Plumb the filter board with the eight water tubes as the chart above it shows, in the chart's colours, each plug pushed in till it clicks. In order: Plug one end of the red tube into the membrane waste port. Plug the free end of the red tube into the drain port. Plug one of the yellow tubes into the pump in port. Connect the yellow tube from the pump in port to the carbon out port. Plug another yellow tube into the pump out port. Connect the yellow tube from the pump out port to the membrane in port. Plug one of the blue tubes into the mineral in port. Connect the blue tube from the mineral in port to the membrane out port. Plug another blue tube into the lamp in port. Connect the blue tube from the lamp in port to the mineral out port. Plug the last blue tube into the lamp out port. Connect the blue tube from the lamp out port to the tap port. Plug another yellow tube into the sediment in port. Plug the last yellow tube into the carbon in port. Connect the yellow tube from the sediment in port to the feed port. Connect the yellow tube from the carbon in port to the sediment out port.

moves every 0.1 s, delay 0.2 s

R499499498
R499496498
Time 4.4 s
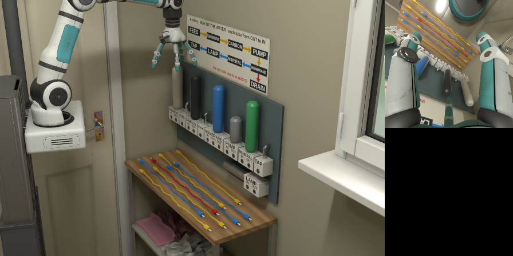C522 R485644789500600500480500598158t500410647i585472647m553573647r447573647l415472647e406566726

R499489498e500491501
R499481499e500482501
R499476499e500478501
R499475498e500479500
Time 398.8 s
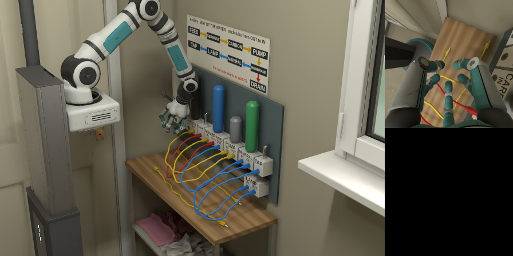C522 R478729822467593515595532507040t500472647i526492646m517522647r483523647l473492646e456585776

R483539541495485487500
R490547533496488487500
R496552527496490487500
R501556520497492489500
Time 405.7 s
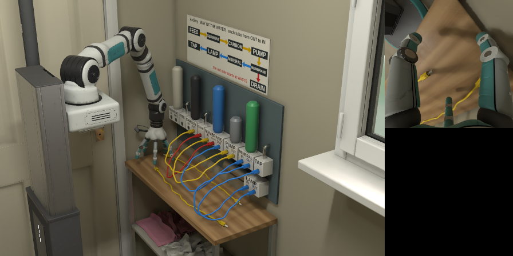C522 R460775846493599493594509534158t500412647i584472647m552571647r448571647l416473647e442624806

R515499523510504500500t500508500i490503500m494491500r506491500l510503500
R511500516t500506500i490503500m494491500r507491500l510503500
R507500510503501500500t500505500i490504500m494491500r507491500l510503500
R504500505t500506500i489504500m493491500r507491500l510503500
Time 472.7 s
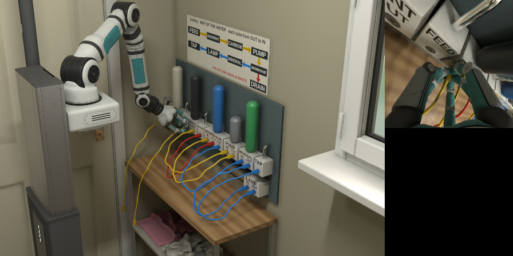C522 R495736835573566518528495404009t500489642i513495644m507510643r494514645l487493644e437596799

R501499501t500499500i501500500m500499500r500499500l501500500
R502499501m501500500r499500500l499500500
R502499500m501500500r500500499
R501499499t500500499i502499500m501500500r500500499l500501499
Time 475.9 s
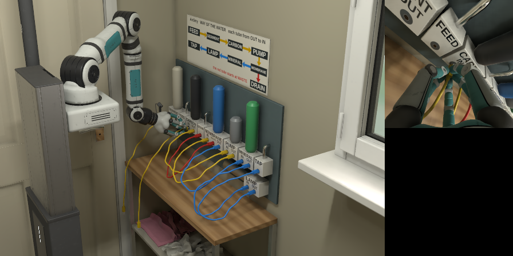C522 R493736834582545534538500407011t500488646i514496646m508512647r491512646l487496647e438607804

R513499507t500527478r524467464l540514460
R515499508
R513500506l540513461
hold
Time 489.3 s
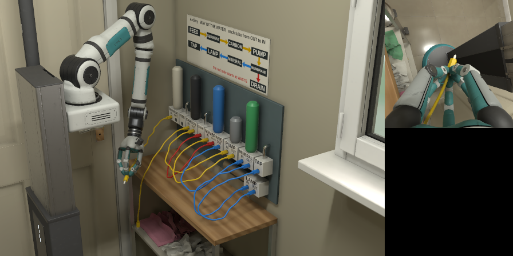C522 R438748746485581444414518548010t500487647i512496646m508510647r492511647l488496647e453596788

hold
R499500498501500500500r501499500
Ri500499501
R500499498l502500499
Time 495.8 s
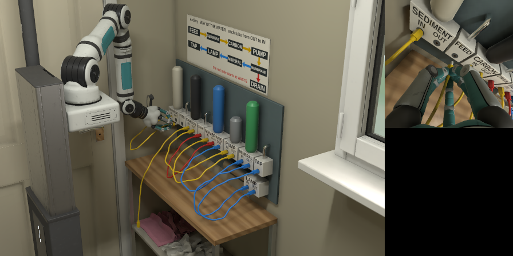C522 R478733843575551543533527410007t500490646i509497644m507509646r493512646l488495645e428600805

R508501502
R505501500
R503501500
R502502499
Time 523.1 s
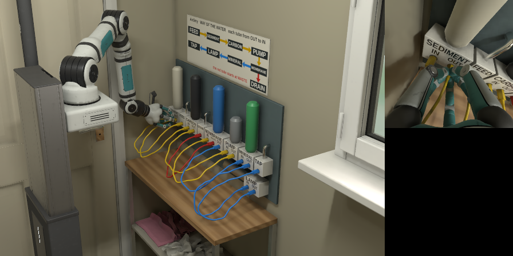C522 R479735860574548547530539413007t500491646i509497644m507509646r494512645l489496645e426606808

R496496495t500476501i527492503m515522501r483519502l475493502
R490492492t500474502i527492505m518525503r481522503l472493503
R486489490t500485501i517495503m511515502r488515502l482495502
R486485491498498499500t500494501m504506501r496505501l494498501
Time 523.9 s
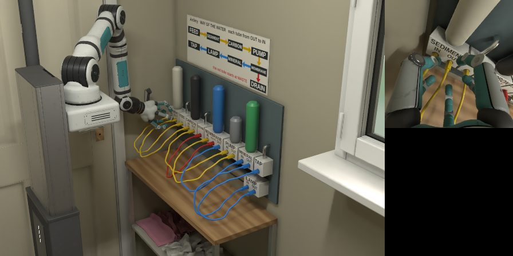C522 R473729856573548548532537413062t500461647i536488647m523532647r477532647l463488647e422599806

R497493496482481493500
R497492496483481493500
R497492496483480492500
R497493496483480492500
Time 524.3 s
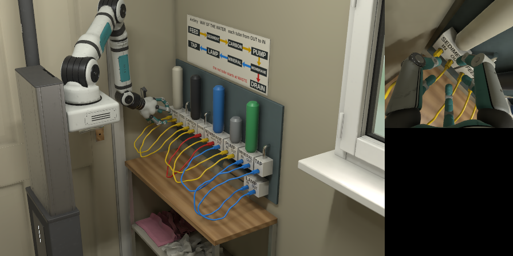C522 R471726855566555552556511418060t500462647i536488647m522531646r477531647l463488647e424592802

R497493496484480491500
R498493496485480491500
R497493497485479491500
R497492497485479490500
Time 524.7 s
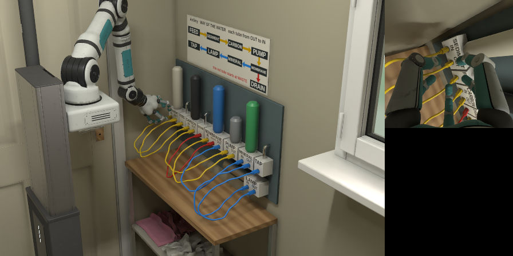C522 R469723854557561556577484439060t500462647i536488647m522531646r477531647l463488647e426586797

R497493496486479490500
R498492497487479490500
R498493497487479490500
R497493497487478489500
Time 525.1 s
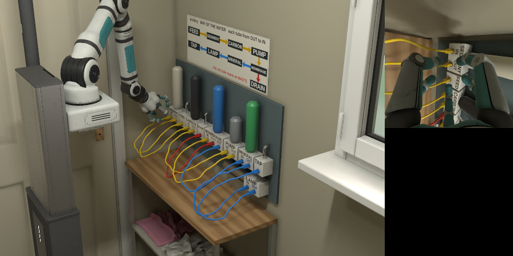C522 R468721853548566558588461471060t500462647i536488647m522531646r477531647l463488647e428581793

R497493496488478489500
R498492497488479489500
R498493497489478489500
R497493497489478488500
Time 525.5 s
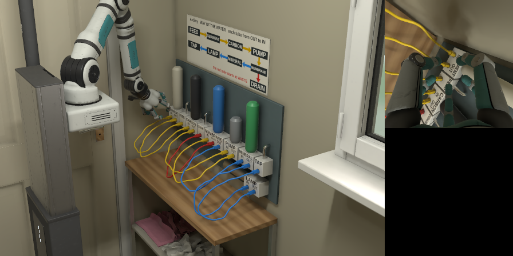C522 R467718852540570559583445508060t500462647i536488647m522531646r477531647l463488647e429577788

R497493497489478488500
R497493497490478488500
R498493497490478488500
R498493497490478488500
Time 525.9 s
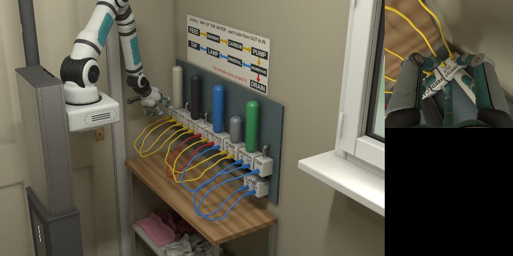C522 R466716851534574558564437543060t500462647i536488647m522531646r477531647l463488647e429573784

R498493497490478488500
R497494497491478488500
R497493498491478488500
R497493497491478488500
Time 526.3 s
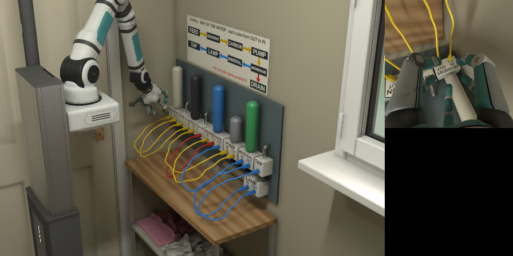C522 R465714851528577557533436570060t500462647i536488647m522531646r477531647l463488647e429571781

R498493497492478488500
R498494497492479488500
R498494498492480489500
R497494498493481489500
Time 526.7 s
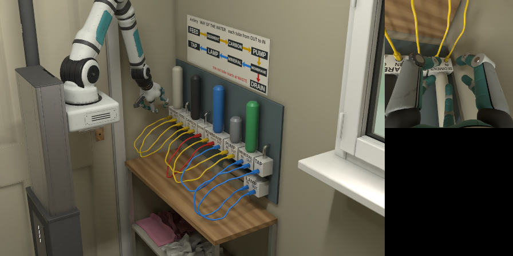C522 R463711850523580555496444583060t500462647i536488647m522531646r477531647l463488647e429568778

R498494498494482489500
R498495498494483490500
R498495498494484491500
R499497498496490495500
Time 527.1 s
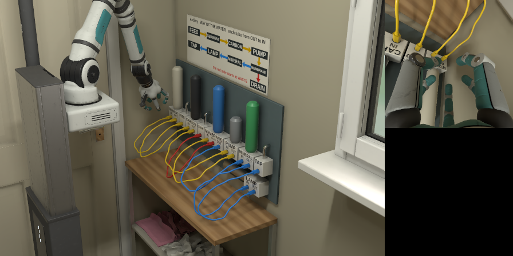C522 R463709850522582553464457583060t500462647i536488647m522531646r477531647l463488647e427566777

hold
hold
hold
R499497498498494496500
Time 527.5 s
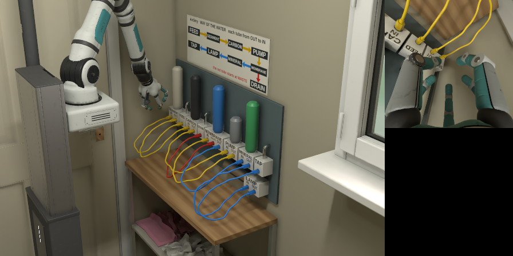C522 R462708849520584551448465578060t500462647i536488647m522531646r477531647l463488647e427566776

R498495498496487492500
R498495498495485491500
R498495498495485492500
R498495498495486492500
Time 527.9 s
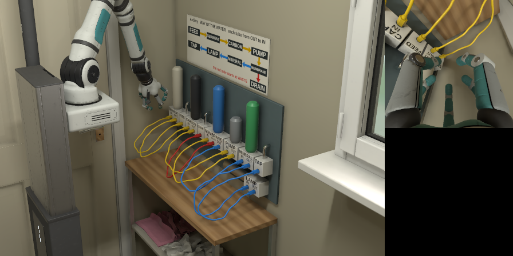C522 R462708849520584550439471574060t500462647i536488647m522531646r477531647l463488647e426565775

R499496497495487492500
R498496498495487493500
R498496498495486493500
R499496498495486492500
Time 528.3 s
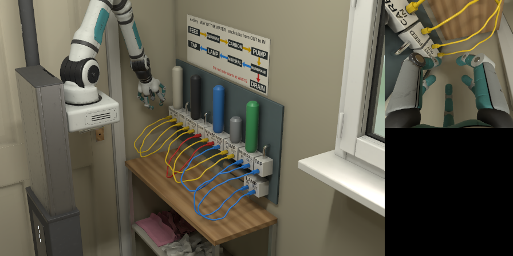C522 R461706849520586548422485561060t500462647i536488647m522531646r477531647l463488647e425564774

R499496498495486492500
R498495498495486492500
R498495498495487493500
R498496497495487493500
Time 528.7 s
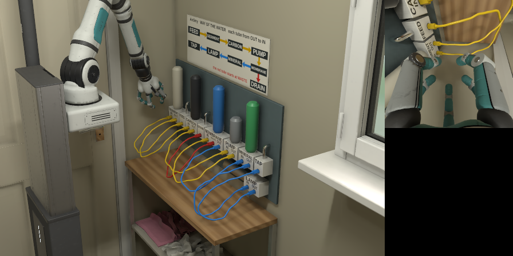C522 R461705849520587545410498544060t500462647i536488647m522531646r477531647l463488647e424563773

R499496498495486493500
R499496498496487493500
R499497498497491495500
hold
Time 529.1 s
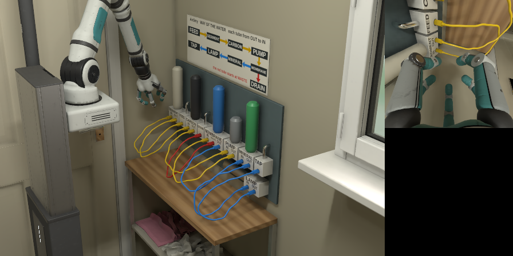C522 R460704848520588542404511524060t500462647i536488647m522531646r477531647l463488647e423562772

R500498498500499499500
hold
hold
hold
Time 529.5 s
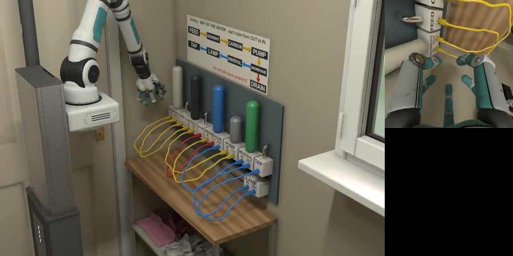C522 R460703848520589542402515515060t500462647i536488647m522531646r477531647l463488647e423562772

R500498499499498499500
R500498499499496498500
R499498498498495498500
R499498498498495498500
R499497499498495497500
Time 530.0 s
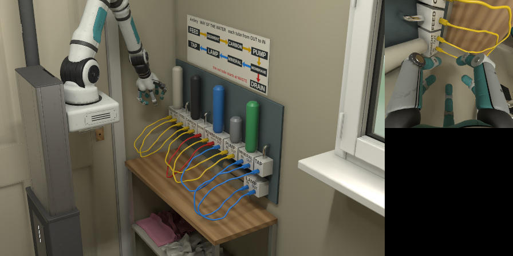C522 R460703848520589541402517512060t500462647i536488647m522531646r477531647l463488647e423562772

R500497499498495497500
R500497498498495497500
R499497498498493496500
R498497498497490494500
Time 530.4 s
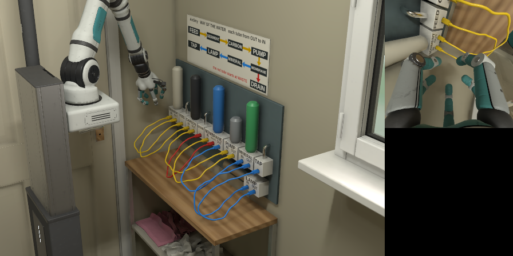C522 R460702848521589540402521504060t500462647i536488647m522531646r477531647l463488647e422562772

R498496498495487493500
R498496498495486493500
R498496498495486494500
R499495498495486494500
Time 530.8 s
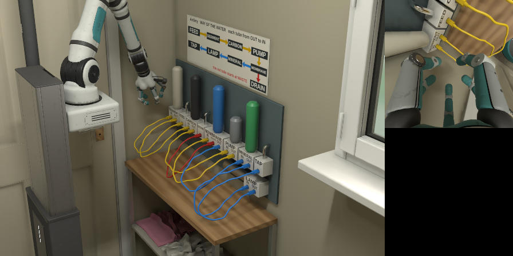C522 R459701848522590538405528489060t500462647i536488647m522531646r477531647l463488647e421561771

R499495498495486494500
R498496498494486494500
R498496498494485493500
R498495498495485493500
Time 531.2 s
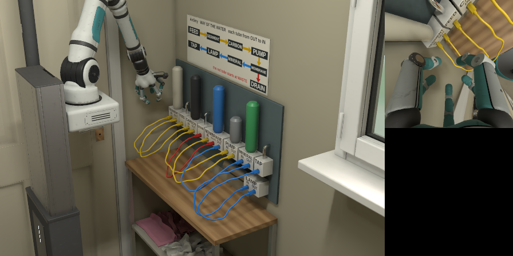C522 R459700847522591536412535467060t500462647i536488647m522531646r477531647l463488647e420560771

R498495497495485494500
R498496497494485494500
R498496498494485493500
R498496498494484493500
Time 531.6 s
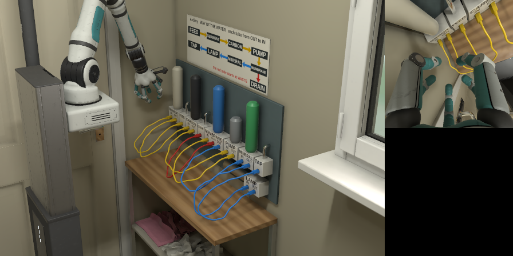C522 R458699847524591533426539445060t500462647i536488647m522531646r477531647l463488647e419560770

R498495498493483493500
R498495498493482492500
R498495498492482492500
R498495498492481492500
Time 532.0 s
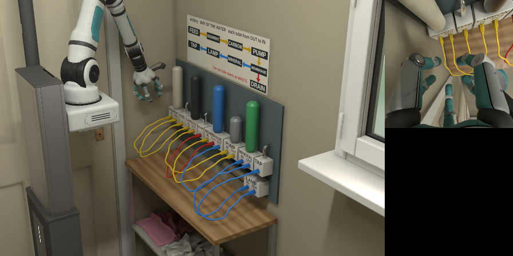C522 R457697847525592530446539426060t500462647i536488647m522531646r477531647l463488647e418559770

R498494498492480491500
R498494498491479490500
R498494497490479490500
R497494498490478491500
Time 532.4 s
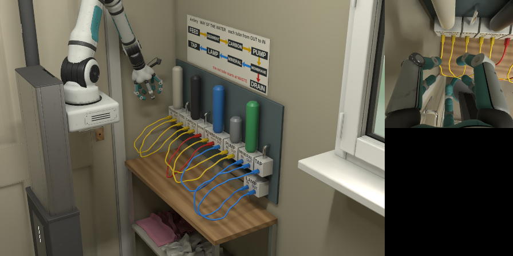C522 R457695846530592526479533408060t500462647i536488647m522531646r477531647l463488647e416559769

R497495498491480491500
R498496497492483492500
R498496498494487494500
R499497498496492496500
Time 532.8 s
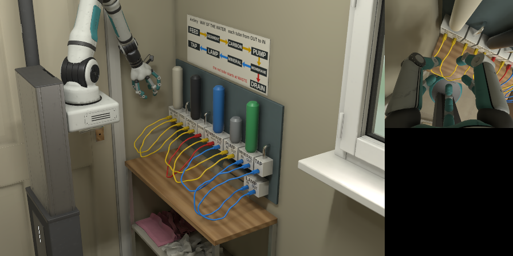C522 R456693846535591523512520403060t500462647i536488647m522531646r477531647l463488647e414558769

R500498498498496498500
R500499498499498499500
hold
hold
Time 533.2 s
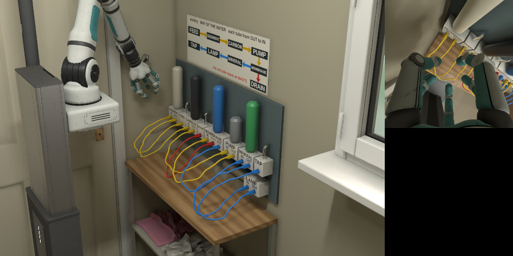C522 R456693846537590521523514404060t500462647i536488647m522531646r477531647l463488647e413558769

hold
hold
hold
hold
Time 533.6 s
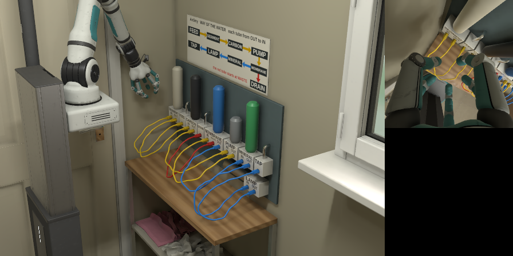C522 R456693846537590521524513404060t500462647i536488647m522531646r477531647l463488647e413558769

hold
hold
hold
hold
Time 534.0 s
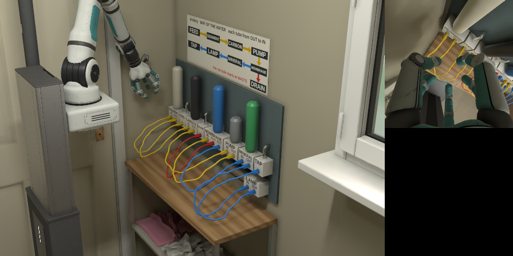C522 R456693846537590521524513404060t500462647i536488647m522531646r477531647l463488647e413558769

done
